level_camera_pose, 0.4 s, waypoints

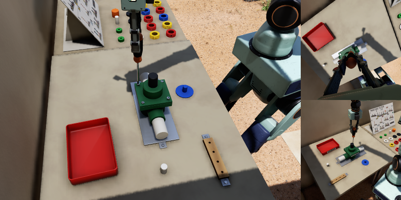R -40 446 643, -1 100 0, 6 0 100, 32. Base. Camera 717, 0 74 67, 100 -1 0
R490611411499600500506500600032 B500500500

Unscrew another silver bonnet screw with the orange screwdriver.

R490612410500600499425500566024
